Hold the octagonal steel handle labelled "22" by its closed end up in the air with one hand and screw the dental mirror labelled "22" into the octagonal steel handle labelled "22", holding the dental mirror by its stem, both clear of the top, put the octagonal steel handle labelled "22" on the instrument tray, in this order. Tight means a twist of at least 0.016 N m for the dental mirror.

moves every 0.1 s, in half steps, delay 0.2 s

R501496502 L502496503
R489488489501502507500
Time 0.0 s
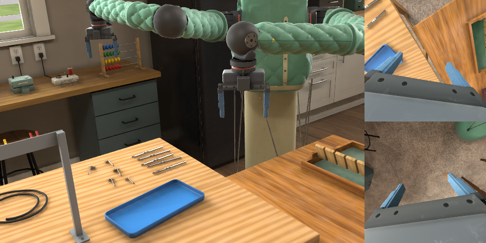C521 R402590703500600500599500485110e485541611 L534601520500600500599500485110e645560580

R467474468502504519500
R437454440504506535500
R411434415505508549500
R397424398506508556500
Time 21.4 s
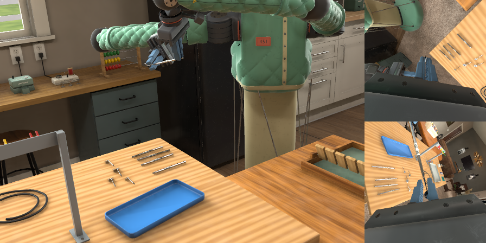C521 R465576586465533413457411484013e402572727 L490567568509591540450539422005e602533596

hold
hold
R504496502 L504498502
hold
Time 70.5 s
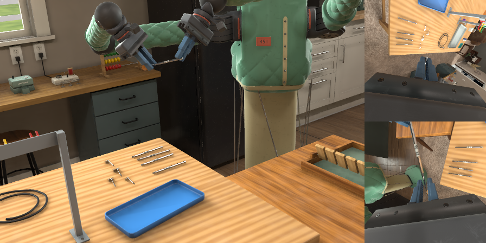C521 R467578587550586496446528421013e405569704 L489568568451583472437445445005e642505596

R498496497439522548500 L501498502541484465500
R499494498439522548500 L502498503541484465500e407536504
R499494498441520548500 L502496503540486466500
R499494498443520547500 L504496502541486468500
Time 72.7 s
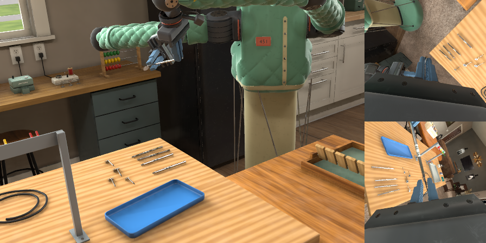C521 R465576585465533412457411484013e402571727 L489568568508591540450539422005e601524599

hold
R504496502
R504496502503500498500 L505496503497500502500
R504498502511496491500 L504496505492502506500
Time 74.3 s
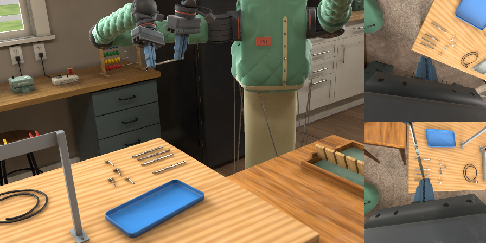C521 R466577586514586451434471430002e402567719 L489568568475597497435481427005e628510596

R502496503533488471500 L502498503476508519500
R504496502533488471500 L504496502476510519500
R504496505535490473500 L504498502476510519500e522498498
R505496503535490473500 L504498502476510519500
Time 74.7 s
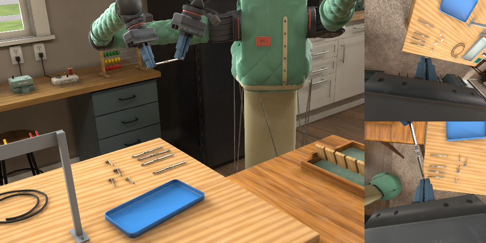C521 R466577587536590476439504421002e403568711 L489568568462590481435459436005e636506596

R504496505533488474500e510508449 L502496503478510520500
R504494505533488471500 L504496505478510520500
R505494503535488473500 L505496503478510520500
R504496502535488473500 L504496502476510519500e513502497
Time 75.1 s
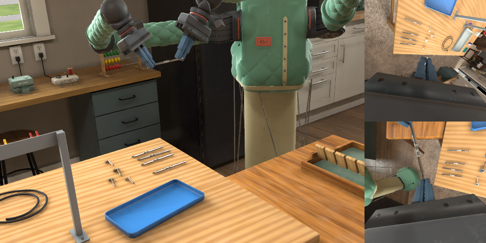C521 R467577587555584503450535421002e405569702 L489568568448579469439440448005e643503597

R504496502535488473500 L504496502476510519500
R504496505533488471500 L502496503476512519500
R504498505530490477500 L504498505480510516500
R502496503524492481500 L504498505485508514500e505526486
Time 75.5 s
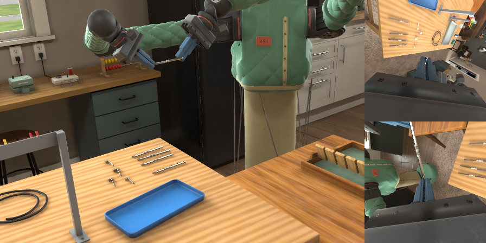C521 R467577588569567528467564430002e408572693 L489567568435565459446424465005e648501597

R501496502514496489511 L504498505490506510500
R502496503506498495500 L504498505495504504500
hold
hold
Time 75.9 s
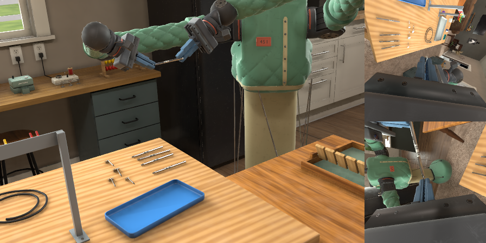C521 R467577588574556538476574437013e409574689 L489568568430556457450418473005e651504596

R501498502494502505500 L501496502505498496500
R502500499482506516500 L503496500513494490500
R502498499467512529500e491482527 L503496500524490481500e464496506
R501498502451518538500 L502496503533488474500e459526489
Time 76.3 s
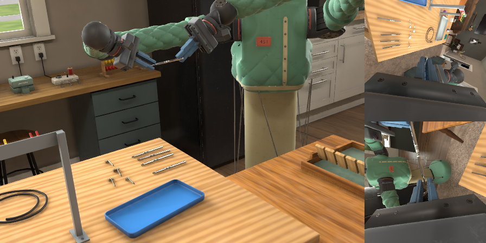C521 R467577587572561534472570434013e409573691 L489568568432561458448420469005e650501597

R500498500443520544500 L504496505538488468500
R499498496440522550500 L504498502541486465500
R499496496440520550500 L504498502542486467500
R498496497440520550500 L502500503542486467500
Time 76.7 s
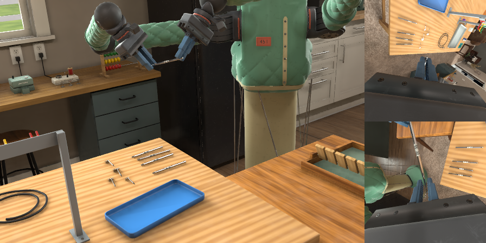C521 R467578587550586496446528421013e405568704 L489567568452583472437445445005e642504596

R498496497439522548500 L501496502542486467500
R499494498439522548500 L502498503541484465500e406538503
R499496498440520550500 L502496503541484465500
R500496500443520547500 L502496503540486466500
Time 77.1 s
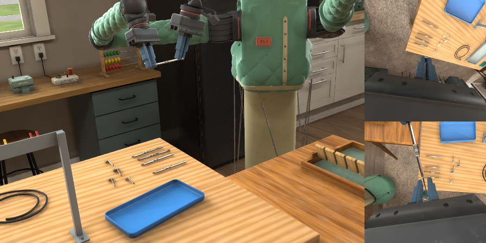C521 R466577586514586452434472430013e402567719 L489568568476597497435482427005e628510596

R500494500443518544500 L503498500538488470500e402548511
R502492499446518542500 L503498500536488472500
R500492500451518541500 L502498503533488471500
R503492500457514536500 L504498505529490475500
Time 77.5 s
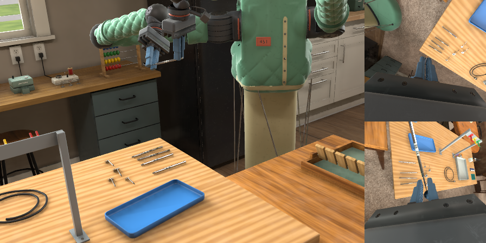C521 R465577585481559422443428459013e402568727 L489567568497597524442518421005e612517597

R501492502467510526500 L502498503521492481500
R502492503481506515500 L504496502513496490500
L505496503
hold
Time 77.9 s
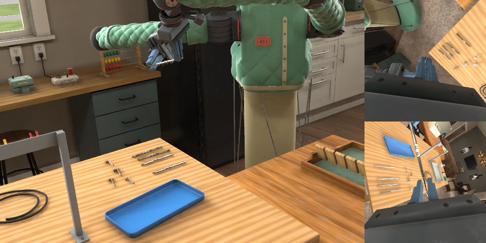C521 R465576585465534413456412483013e402570727 L489568568509591540450539422005e601524599

hold
R501498502498500501487
hold
hold
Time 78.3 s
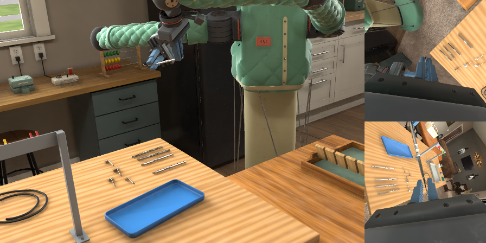C521 R465576586465534412457411483013e402570727 L490567568509591540450539422005e601524599

R503494500
R504494502502500499500 L504496502498500501500
R504496502508498494500 L502496503494502505500e485502507
R504498502514496489500 L502498503488504507500e494494505
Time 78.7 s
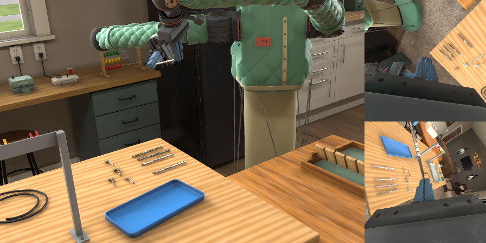C521 R465576585465534412457411483002e402571727 L489567568508591540450539422005e602524599

R504498502524492481500 L502496503483506514500
R504498502531490475500 L502496503478506517500
R506498501535488473500 L504496502476508519500
R506498501535488473500 L504498502476510519500e529484498
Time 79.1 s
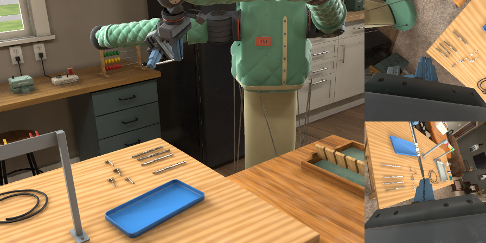C521 R465577586475551418447422467002e402569727 L489568568500596529445524420005e609519598

R504498502533488471500 L502498503476510519500
R505498503533488471500e501492479 L502496503475508517500
R505498503535488473500 L502498503475508520500
R505496503535488473500 L504496502475510520500
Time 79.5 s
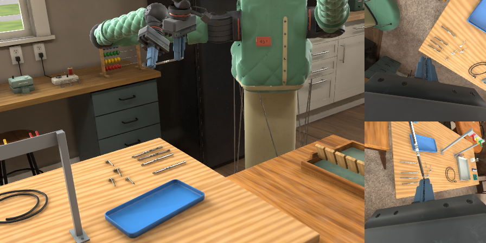C521 R465577586496574433437446444002e402567725 L489568568488599512438502421005e619512597

R505498503535488473500 L505498503476510519500
R505496503535490473500 L502496503476510519500
R505496503535490473500 L502498503476510519500
R505496503533488471500 L504498502476510519500e523498500
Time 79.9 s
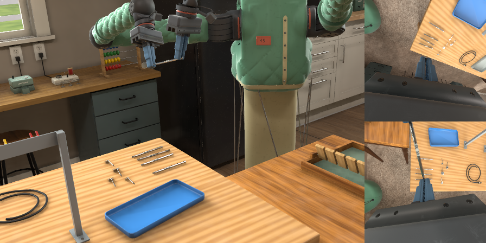C521 R466577586517587454435475429002e402567719 L489568568474596495435478427005e629509596

R505498503533488471500e504504453 L502498503476510519500
R504496505536488472500 L502496503476510519500
R502494503535488473500 L502494503478510520500
R505498503535488473500 L504498502476510519500
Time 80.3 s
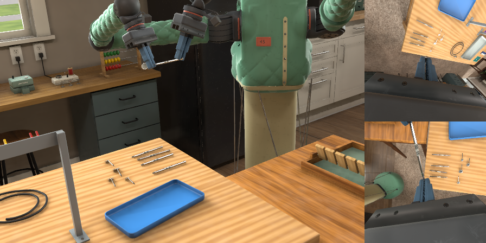C521 R466577587539590480440508421002e404567710 L489568568460589480435457437005e637504596

R505498503535488473500 L504498502475510520500
R505498503535488473500 L502496503476510519500
R504498505535488473500 L504496505478510520500e514502499
R502498503535488473500e515514445 L504496505476512521500
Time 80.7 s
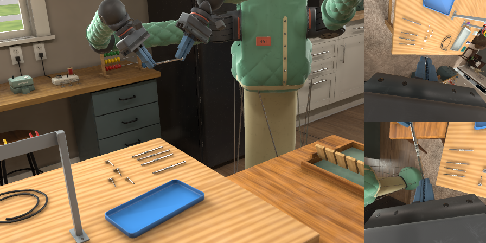C521 R467577587557582505451539422002e405569701 L489568568447578467439438450005e644502597

R504498502535488473500 L502496503476512519500
R504496505535488473500 L504496502476510519500
R502498503528490478500 L502500503481508515500
R502498503519494485511 L502498503489508511500
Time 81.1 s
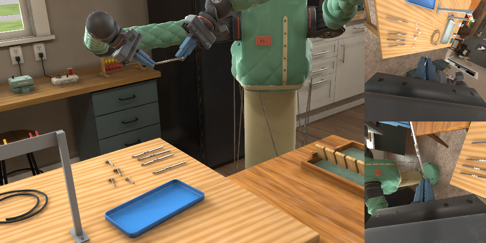C521 R467577588571564530469566432002e408572692 L489567568434563458447422467005e648500597

R504498502511496491500 L504498505494506505500
L504496505497502502500
hold
hold
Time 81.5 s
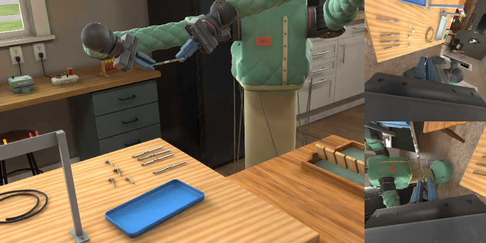C521 R467577588574555538477575438013e409574689 L489568568430557457450418473005e651503596

R501496502
hold
hold
hold
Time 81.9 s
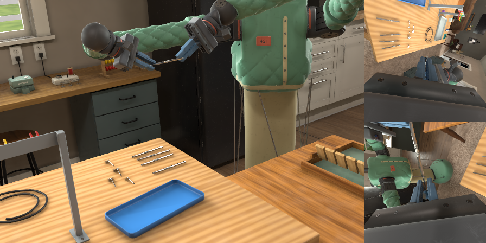C521 R467577588574555538477575438013e409574689 L489568568430557457450418473005e651503595

hold
hold
R504496505
R504494505
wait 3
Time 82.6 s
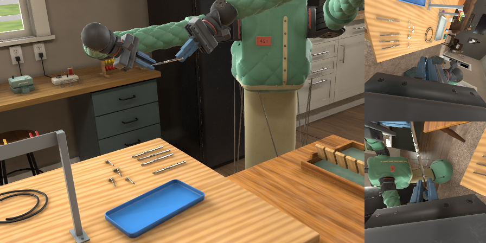C521 R467576588574555538476574438013e409573690 L489568568430557457450418473005e651503595

R492486493
R478472484
R455462482500502500500
R439460487501506502540 L503498500501500502500
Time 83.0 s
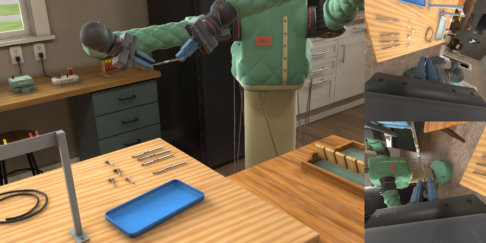C521 R465574586574555538477574438013e410573688 L489568568430557457450418473005e651503595

R428468508498510501540e497486505 L501508489510494503500e482518494
R424478526498512501540e491488527 L501520472518486504500e479528489
R435486531500512500540e491490527 L497536454528478506500e471546479
R456490519500508500522e495492514 L497548438533472507500
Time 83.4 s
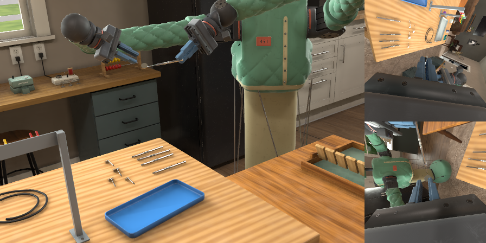C521 R449568587576556533472574439038e408570692 L489570565431559457453419465005e650505595

R479494509e500494500 L497556428537468509500
L497556428537466509500
L497552431536466507500
L495552432536464507500
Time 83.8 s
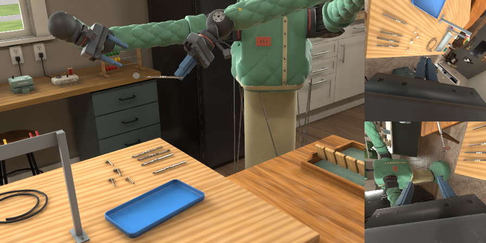C521 R443567589577556531470574440060e407568695 L488582550437566459468430436005e646516590

L495552432535462508500e449568484
L497552431533462507500e449568487
L497550431532462505500e443570489
R504496502 L497552431532460505500e440572491
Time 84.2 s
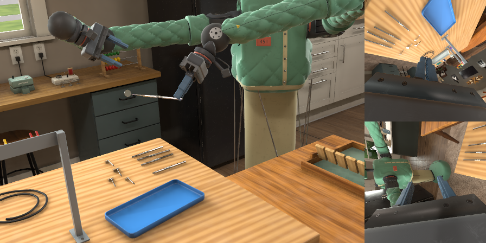C521 R443567589577556531470574440060e407568696 L486594535444574462492449414005e639528587

L495554432531460507500e434574493
R502496503 L496552430528458506500e430572499
L497550431528458506500e426574502
L497550431527458505500
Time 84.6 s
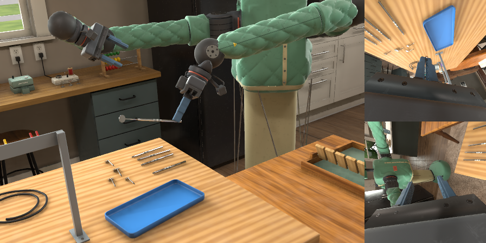C521 R443567589577556531470574440060e407568696 L485606520452580464521471407005e629540585

L497552431527456505500
L497554434525456503500
L497560434524456504500
L497564441520460502500
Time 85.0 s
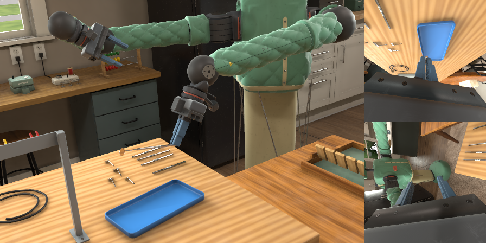C521 R443567589577556531470574440060e407568696 L483618505461586468550491414005e615553587

L502572463511474501500e398586539
L504572489503488500500e432572530
L506558501e450562524
L507540505e453552521
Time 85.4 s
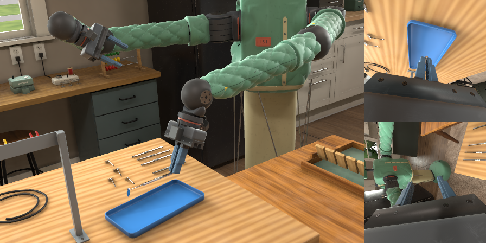C521 R443567589577556531470574440060e407568696 L483634496466589470567500425005e602566591

R504496502e505504481 L505518503e455540520
Le458530521
hold
R501492502
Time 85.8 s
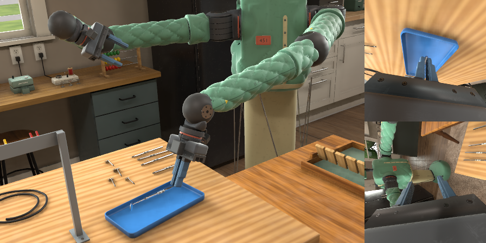C521 R443568590577556531470574440060e407568696 L483641496466589469567500426005e601570592

hold
L504494505
L504494505
R504496499
hold
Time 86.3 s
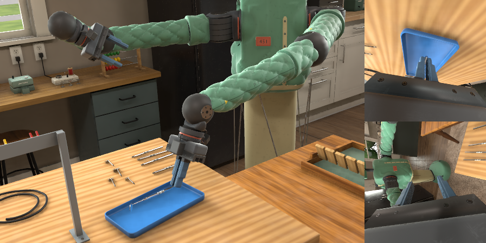C521 R443567590577556531470574440060e407568696 L483640496466589469567500425005e601569592

hold
hold
L504506505
L504520505
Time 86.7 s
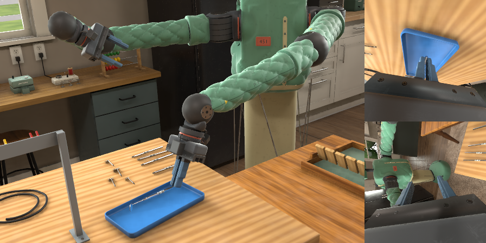C521 R443567589577556531470574440060e407568696 L483640496466589469567500425005e601569592

L504526505
L504524505
L504516505
L504506505
